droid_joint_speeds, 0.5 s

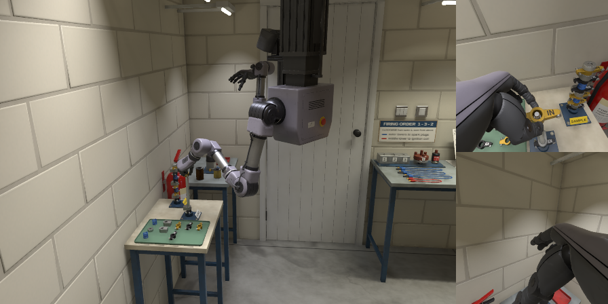R joints 61 -20 117 -5 -110 26, 579 -122 691, 45 50 -74, 89 -24 38, 96, tips 15 -12 123, 26 105 124, 5 106 125, -16 106 122, -40 102 103. L joints 1 12 120 -3 -85 65, 486 342 258, 29 -32 -90, -60 -79 8, 12, tips 16 -28 124, 22 -64 125, 5 -45 63, -12 -43 56, -28 -40 50. Torso joints 681. Base. Camera -1016 1383 912, 71 -64 -28, -67 -74 -2

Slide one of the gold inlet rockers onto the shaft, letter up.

[0.00, 0.00, 0.00, 0.00, 0.00, 0.00, 0.00, 0.000, 0.000, 0.000, 0.000, 0.000, 0.000, 0.000, 0.000, 0.000, 0.000, 0.000, 0.000, 0.000, 0.000, 0.000, -0.16, -0.10, -0.46, -0.11, 0.62, 0.05, 1.00, -0.002, -0.001, 0.000, 0.000, 0.000, 0.000, 0.000, 0.000, 0.000, 0.000, 0.000, 0.000, 0.000, 0.000, 0.000, 0.000, 0.000, 0.000, 0.000]
